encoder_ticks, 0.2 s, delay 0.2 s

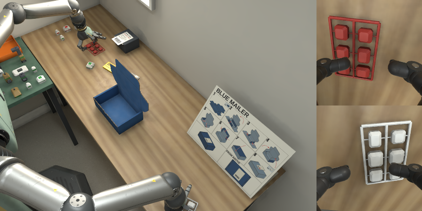R joints 104 59 -125 65 -65 20 63, 580 -547 52, 11 8 -99, 81 57 14, 47, tips 0 -33 129, 23 103 129, 0 32 130, -23 103 129. L joints 98 55 -116 60 -67 11 111, 614 553 49, 14 3 -99, -96 -24 -14, 47, tips 0 33 129, 23 -102 130, 0 -31 131, -23 -103 129. Torso joints 688. Base. Camera 361 -813 1200, 28 53 -80, 88 -47 0
3232,2725,628,2790,1310,2273,2769,47,0,-33,129,23,103,129,0,32,130,-23,103,129,3162,2679,727,2726,1285,2177,3307,47,0,33,129,23,-102,130,0,-31,131,-23,-103,129,688,0,0,2048

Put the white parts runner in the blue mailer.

3223,2720,626,2773,1317,2273,2764,48,0,-33,129,23,103,129,0,32,130,-23,103,129,3162,2679,728,2727,1286,2177,3307,46,0,33,129,23,-103,130,0,-31,131,-23,-103,129,688,0,0,2048
